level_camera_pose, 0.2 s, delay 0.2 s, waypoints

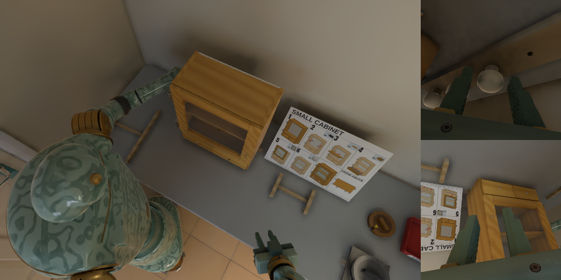R 162 852 62, -12 75 65, -99 -2 -15, 30. L -77 1142 779, 40 91 10, -26 0 97, 44. Base. Camera 1181, -1 91 42, 100 1 0
R541713265488575565401498485030 L481785445540591510474500597044 B500500500

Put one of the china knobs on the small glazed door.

R540713266489575565401498485030 L481785445539591511473500596044 B501500500
